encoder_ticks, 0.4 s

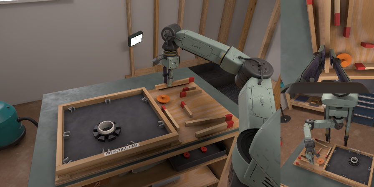R joints 60 107 -80 77 -75 104 -55, 764 -191 74, 0 0 -100, -96 26 0, 11. Torso joints 578. Base. Camera 157 365 545, 71 -45 -55, -55 -83 -3
2732,3267,1140,2925,1196,3226,1428,11,578,0,0,2048

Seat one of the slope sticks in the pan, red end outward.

2708,3298,1173,2954,1229,3251,1432,0,578,0,0,2048
